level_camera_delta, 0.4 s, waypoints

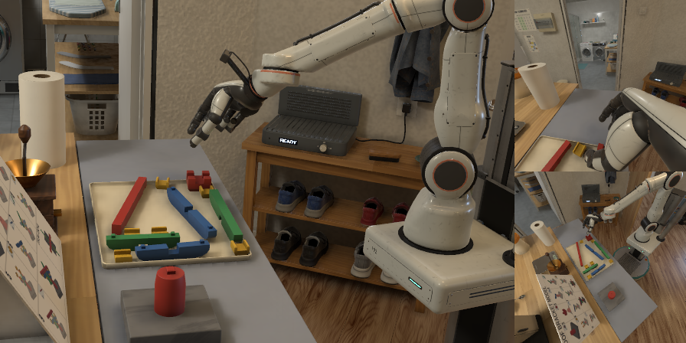R -110 565 1718, -59 80 -10, -16 1 99, 45, tips 21 20 177, 21 112 178, 9 62 106, -14 57 94, -30 55 85. Base. Camera 709, 3 35 93, 100 -7 0

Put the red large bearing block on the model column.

R501573494500500500501t499500500i500500500m500499500r500500500l500500500 B500500500
